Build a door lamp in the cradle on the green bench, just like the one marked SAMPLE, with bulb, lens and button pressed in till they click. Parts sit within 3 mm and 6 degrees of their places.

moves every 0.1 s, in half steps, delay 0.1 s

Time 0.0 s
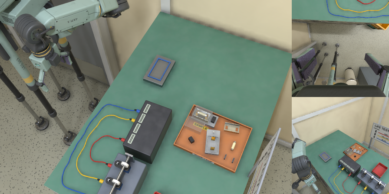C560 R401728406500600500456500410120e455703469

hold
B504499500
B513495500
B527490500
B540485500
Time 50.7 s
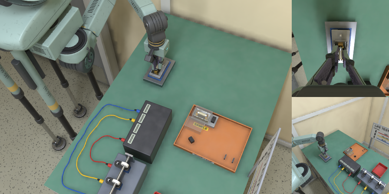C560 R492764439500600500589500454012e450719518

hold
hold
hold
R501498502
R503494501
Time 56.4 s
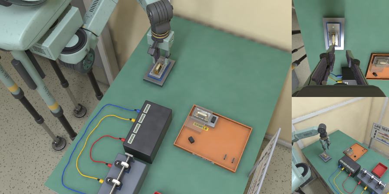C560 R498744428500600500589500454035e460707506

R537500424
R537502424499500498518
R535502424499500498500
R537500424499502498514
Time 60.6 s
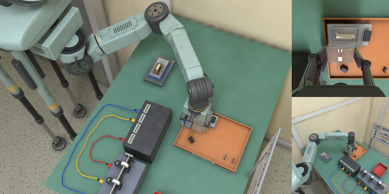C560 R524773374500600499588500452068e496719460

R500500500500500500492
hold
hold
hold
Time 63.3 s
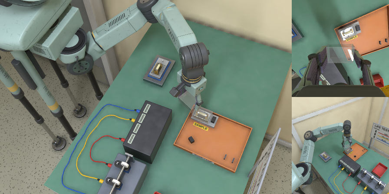C560 R517741386501600499558499418067e489709468

R472498557503536501500
R473500556501534502500
R474500558501534502500
R474500558501534502500e469496556
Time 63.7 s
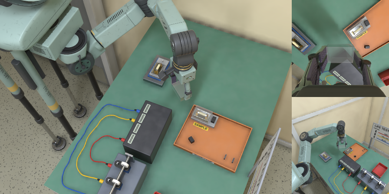C560 R511741398500600500535499406067e486712479

R474500558501534502500e463488555
R472500559500534500500e468502554
R472500559500536500500e467506554
R474500558503536501500e460496552
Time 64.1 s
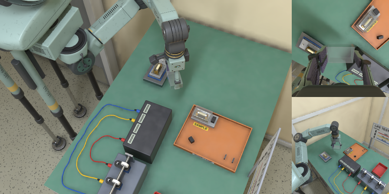C560 R505741410501600499510499400067e478712491

R474500558503534501500e451488551
R473500556501534502500e450492549
R473500556501534502500e458506546
R472502557500534500500e452506548
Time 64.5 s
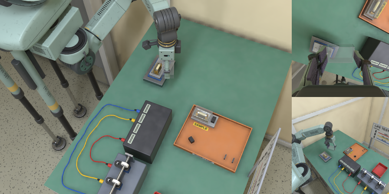C560 R500741422500600500484500401067e468711501

R473508556500534500500e448504548
R475514554501534502500e444498542
R476522551501534502500e450510541
R481532541502524499500e464522534
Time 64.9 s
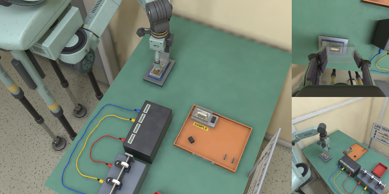C560 R494744434500600499460499408067e457712511

R489540531502514499500e468516526
R493542519501506502500e468500518
R495540512e474498512
R498534507
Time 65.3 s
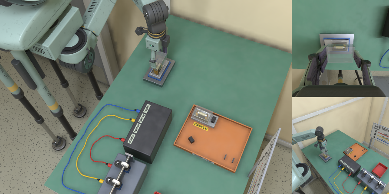C560 R492753438500600500454500411067e451714515

R497530505
R499524504
R499518504
R499512503
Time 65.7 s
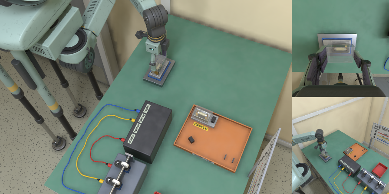C560 R492758439500600500455500411067e450717517

R499508503
hold
R500500500
hold
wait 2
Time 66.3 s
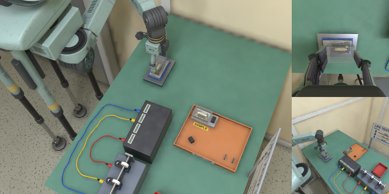C560 R492759440500600500455500411067e450718517

R502502499
R502506499
R501508497
R499510498
R499512498500502500500
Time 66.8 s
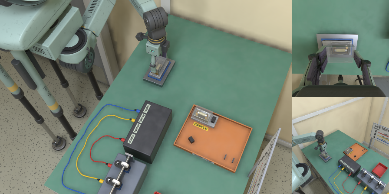C560 R492760439500600500455500411067e450719517

R500512500
R500512500
R499512498
R499510498
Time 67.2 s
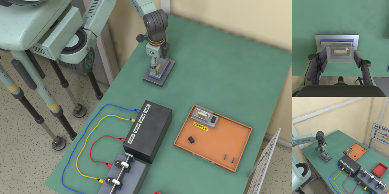C560 R492763439500600500454500411067e451720517

R500508500
R501506502
R500506500
R500506500
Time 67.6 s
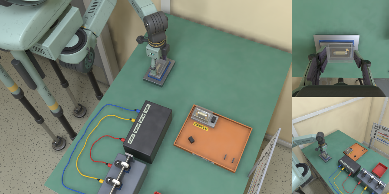C560 R492765439500600500454500411067e451721518

hold
R500502500
R500502500
hold
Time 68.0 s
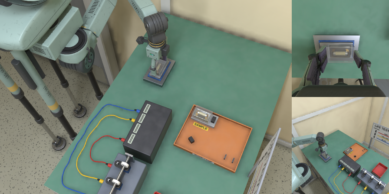C560 R492765439499600500454500411067e451721518

R500502500
R500504500
hold
R502504499
R502504499
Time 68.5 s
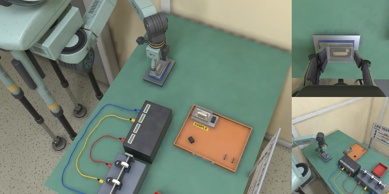C560 R492766439499600500454500411067e451721518

R502506499
R500500500
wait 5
R502500499
R502502499
R502504499499500498500
hold
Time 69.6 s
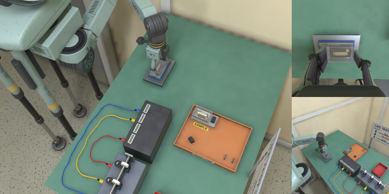C560 R492766439499600500454500411067e451722518

R502506499
hold
R502508499
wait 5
R502506499500500500514
R502504499500500500503
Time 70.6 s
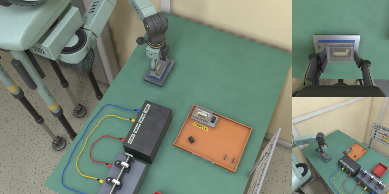C560 R492766439499600500454500411068e451722518

R500500500500500500512
hold
hold
hold
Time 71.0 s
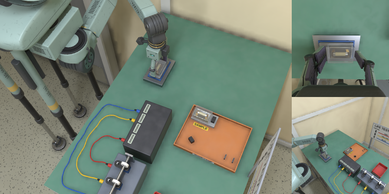C560 R492766439499600500454500411080e451722518

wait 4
R500496500
R500492500
R500486500
R500478500
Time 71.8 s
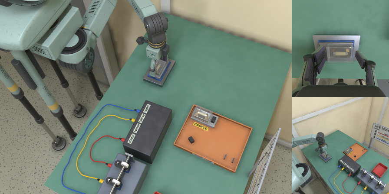C560 R492765439500600500454500411080e451721518

R500470500
R501462497
R499454498
R501446497500500500497
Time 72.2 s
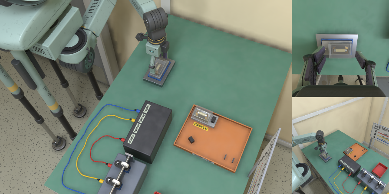C560 R492758439500600500454500411080e451718516

R504438492500498500500e502462485
R507434483500494500493e507452475
R513440462500484500500e527456465
R521454445500476500493e546464452
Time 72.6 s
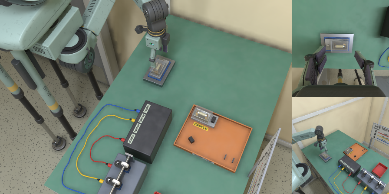C560 R493745437500600500457500410073e453709512

R527472431500474500500e557474447
R528488427500474500492e562486443
R529498424500472500500e555482441
R529502424499472498492
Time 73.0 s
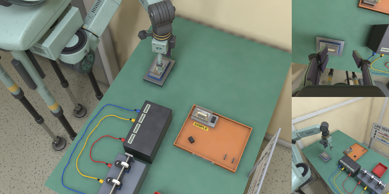C560 R498740422499600500475500403062e466705500

R528502422499472498500e544478438
R528500422499474498492e555498435
R529500424499474498500e551500434
R531502424497472499492e546500431
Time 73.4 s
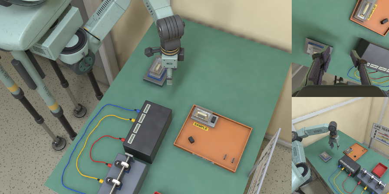C560 R505740406500600501494501400050e476702486

R530500422497472499500e540496431
R529500424499474498492e539502429
R531500424500474500500e534500427
R529502424500472500492e532506427
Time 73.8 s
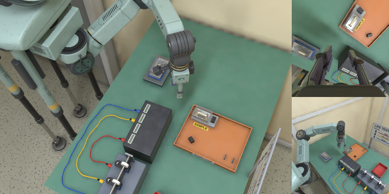C560 R511740390500600501514501401039e484702471

R529500426499472498500e528504427
R529502424499474498500e521500426
R529508424497474499500
R528518427497474499500
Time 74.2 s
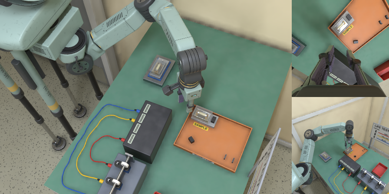C560 R517740374499600501533501406034e490702455

R523536439499478498500
R518554450499484498500
R513566469
R508572485
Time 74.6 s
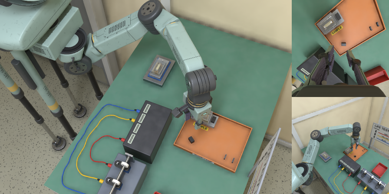C560 R522749362499600501547501412034e493706445

R503566495
R500560500
R501550502
R501544502
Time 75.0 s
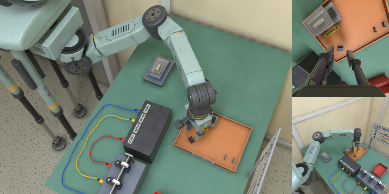C560 R522762361500600500547500412034e495712447

R500534500
R500528500
R500518500
R500512500
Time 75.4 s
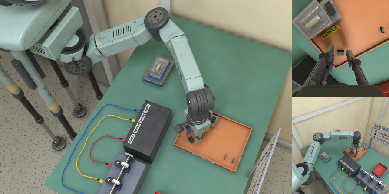C560 R523769361500600500546500411034e496714447

hold
hold
hold
R500502500
R500506500
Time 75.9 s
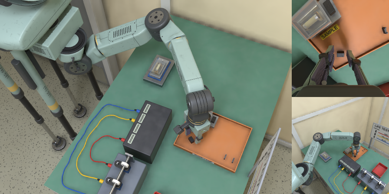C560 R523770361500600500546500411034e496715447

R500512500
R500514500500500500497
R500514500500500500497
R500514500500500500497
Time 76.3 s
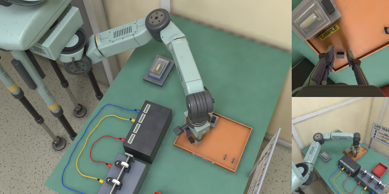C560 R523773361500600500546500411031e497716448

R500512500
R500508500
hold
hold
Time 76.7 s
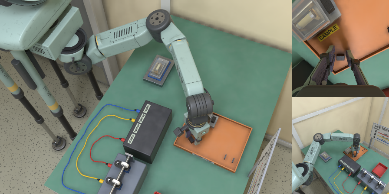C560 R523775361500600500546500411030e497717448

R500500500500500500494
hold
hold
hold
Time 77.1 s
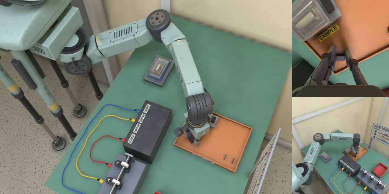C560 R523775361500600500546500411024e497717448

R500500500500500500496
hold
R500500500500500500493
hold
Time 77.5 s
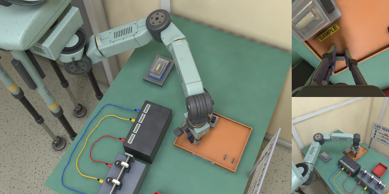C560 R523775361500600500546500411022e497717448

R500500500500500500493
hold
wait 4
R500496500
R500492500
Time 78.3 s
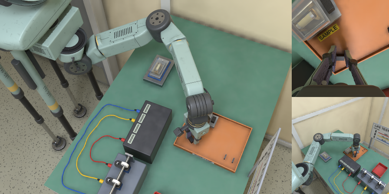C560 R523774361500600500546500411021e497717448

R500484500
R500478500
R500470500
R500464500
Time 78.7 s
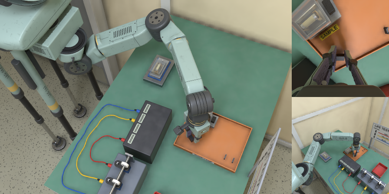C560 R523770361500600500546500411021e496715447

R500454500
R500446500
R500436500
R499430503500498500500
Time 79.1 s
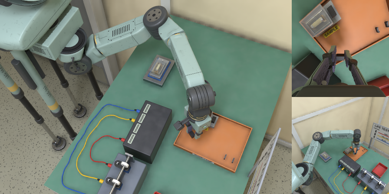C560 R523759361500600500547500411021e495710446

R497426509500494500500
R496426520500488500500
R489438539500486500500e487480527
R485450559500484500500e490492549
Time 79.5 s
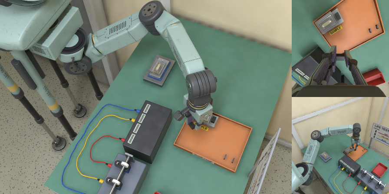C560 R521744365500600499553499415021e491704449

R483472572501484502500
R481486579503484501500
R479496580503486501500
R479500582501486502500
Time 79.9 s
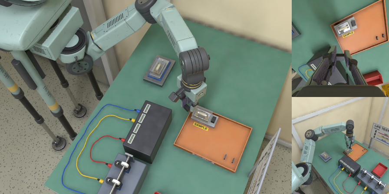C560 R517740381501600500562500422021e488703464

R481502581501484502500
R479502582501484502500
R479502580501486502500
R480502584501486502500
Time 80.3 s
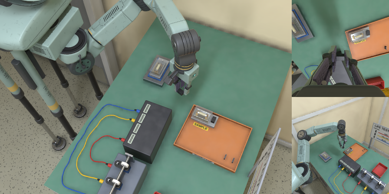C560 R512740398500600499570499429021e481703480

R481500581502484499500
R481500581502484499500
R481502579501484502500
R479502582501486502500
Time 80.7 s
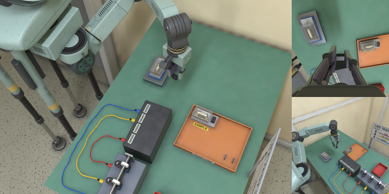C560 R508740415501600500578499437021e472705494

R480502579501486502500
R479500580501484502500
R480500584501484502500e442512556
R481502581502486499500e436506551
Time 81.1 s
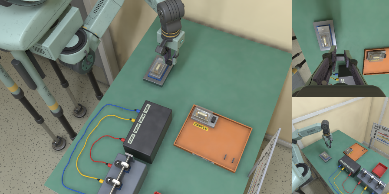C560 R504740432500600499584500446021e460708506

R481506581502486499500e429502547
R481514579501486502500e432508544
R485528565501490502500
R486544550
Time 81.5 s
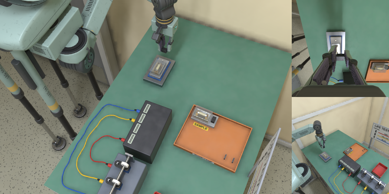C560 R499744449500600500589500454021e446711516

R492552530
R498552513
R501548504
R499542498
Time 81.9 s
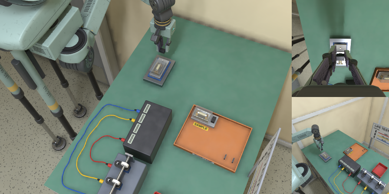C560 R498754452500600500589500454021e444717520

R499532498
R500526500
R500516500
R500510500
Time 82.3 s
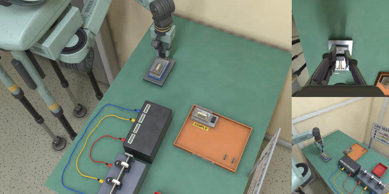C560 R498760452500600500589500454021e444720521

R500506500
hold
R500500500
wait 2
R500502500
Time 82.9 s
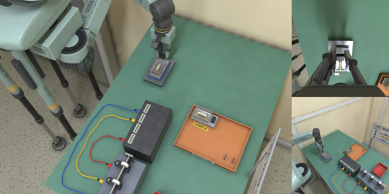C560 R498760452500600500589500454021e444720521

R500504500
R500508500
R501510502
R501512502
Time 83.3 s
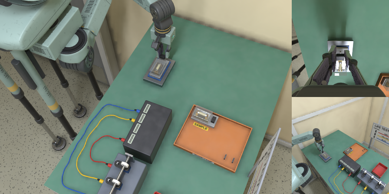C560 R498762452500600500589500454021e444721521

R500512500
R500512500
R500510500
R500508500
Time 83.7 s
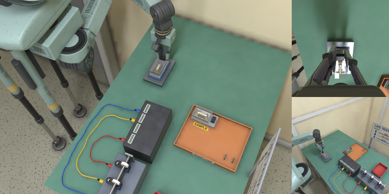C560 R499764452500600500589500454021e444722521

R500506500
R500504500
R500504500
R500504500
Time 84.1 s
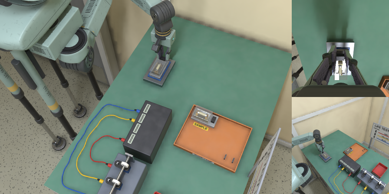C560 R499765452500600500589500454021e444723521

hold
R500502500
R500502500
R500504500
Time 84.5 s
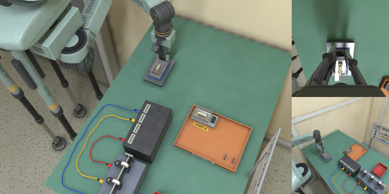C560 R499766452500600500589500454021e444723522

R500504500
hold
R500504500
hold
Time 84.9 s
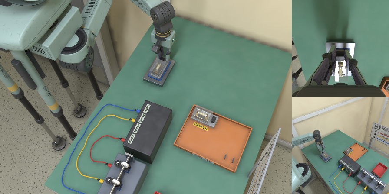C560 R499766452500600500589500454021e444724522

R501504502
hold
R500504500
R500504500
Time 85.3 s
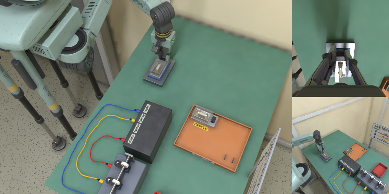C560 R498767452500600500589500454021e444724522

R500504500
R501504502
R501506502
hold
R500500500
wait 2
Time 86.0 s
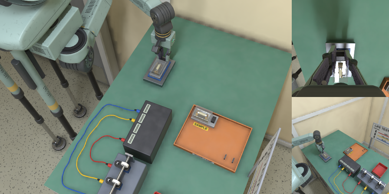C560 R498767452500600500589500454021e444724522

hold
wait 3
Re494488500
R500502500e489478499
Re489474497
